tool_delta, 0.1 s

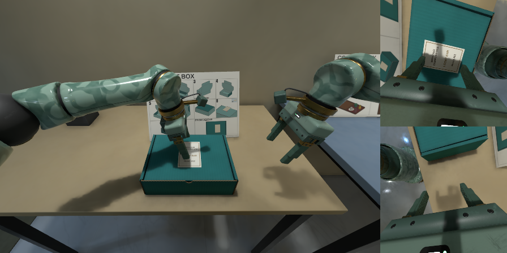R 252 303 292, -27 96 1, 0 -1 100, 77. L -14 338 341, 25 97 0, 0 0 -100, 86. Base. Head 0 38. Camera 471, 0 61 79, 100 0 0

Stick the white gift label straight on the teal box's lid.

R500500500 L466508469500500500508 B500500500
